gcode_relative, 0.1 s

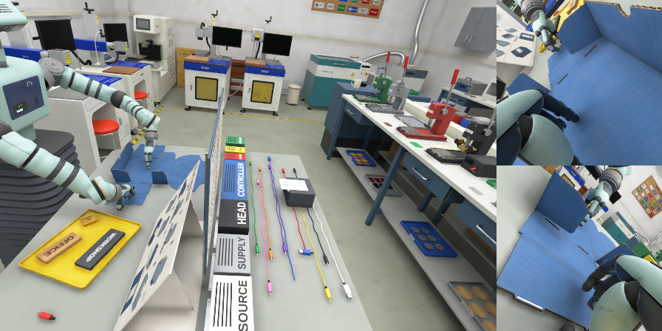R 536 -238 853, 6 20 -98, 27 94 21, 28, tips 13 12 91, 13 67 91, 5 37 63. L 534 50 863, 1 -1 -100, -20 98 -1, 52, tips 10 5 104, 12 -81 106, 5 -38 53. Base. Camera 921 -1039 1538, 7 86 -51, 99 -2 11

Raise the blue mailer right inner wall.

T1 G91 G1 X0.1 Y3.1 Z-0.4 A0.0 B0.0 C0.0 S28.6
T1 M100 (thumb) -0.9 -1.0 -0.3
T2 G91 G1 X0.0 Y0.0 Z0.0 A0.0 B0.0 C0.0 S36.7
